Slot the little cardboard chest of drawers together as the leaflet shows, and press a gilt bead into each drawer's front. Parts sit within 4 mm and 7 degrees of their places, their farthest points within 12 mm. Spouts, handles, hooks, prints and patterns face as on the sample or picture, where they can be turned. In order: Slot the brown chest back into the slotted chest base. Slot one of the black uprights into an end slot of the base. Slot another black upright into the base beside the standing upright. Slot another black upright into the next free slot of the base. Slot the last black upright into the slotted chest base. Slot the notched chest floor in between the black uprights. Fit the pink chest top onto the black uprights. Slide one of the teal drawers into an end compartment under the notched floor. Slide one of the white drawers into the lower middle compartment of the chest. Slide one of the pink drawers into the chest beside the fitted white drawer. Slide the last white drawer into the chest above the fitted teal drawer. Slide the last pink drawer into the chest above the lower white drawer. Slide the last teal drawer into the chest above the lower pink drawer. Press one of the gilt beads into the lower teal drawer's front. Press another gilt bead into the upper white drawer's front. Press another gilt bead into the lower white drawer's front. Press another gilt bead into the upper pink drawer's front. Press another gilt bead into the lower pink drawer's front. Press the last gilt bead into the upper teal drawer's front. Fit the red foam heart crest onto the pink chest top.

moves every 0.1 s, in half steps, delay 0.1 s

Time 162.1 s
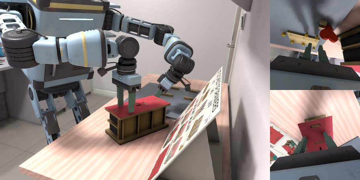C519 R496577427501600501440500580057e421523410 L527591485450584522459500409023e542521545

L499540498
L501534497
L500522500
hold
hold
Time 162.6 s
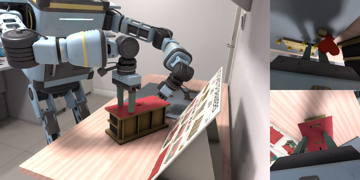C519 R496577427501600501440500580057e421523410 L527600484450584522459500409023e541526543

L502500499500500500476
hold
hold
hold
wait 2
L500492500
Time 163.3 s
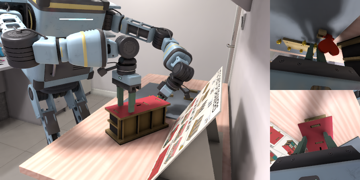C519 R496577427501600501440500580057e421523410 L527600484450584522459500409012e540526543

L500482500
R500504500 L500468500499500498500
R500510500 L494458496498502494500
R500512500 L477454481489508478500e512456508
R500512500 L458456465483514462500
